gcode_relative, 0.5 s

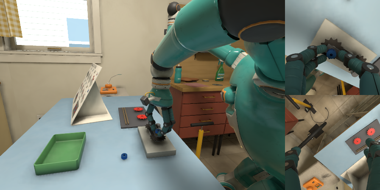R 478 -167 341, 0 0 -100, 0 100 0, 126, tips 0 -75 146, 12 74 147, -12 74 147. L 388 288 76, 1 0 -100, 92 -40 1, 22, tips 0 20 146, 12 -19 146, -12 -19 147. Base. Camera 253 725 318, 40 -88 -26, -91 -42 3

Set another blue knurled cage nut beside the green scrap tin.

T2 G91 G1 X-2.7 Y-1.7 Z-0.5 A0.1 B0.6 C-64.1 S22.2
